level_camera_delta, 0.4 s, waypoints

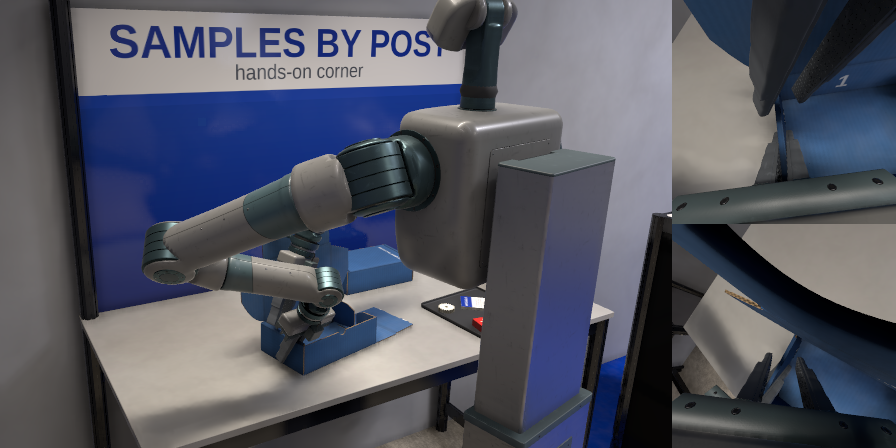R -120 685 1400, -30 93 -22, 41 34 85, 42. L -102 763 1366, -37 85 38, 73 1 69, 8. Base. Camera 1589, 1 30 95, 100 -3 0

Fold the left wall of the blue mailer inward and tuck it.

R498507498499502500494 L500500500500500500498 B500500500
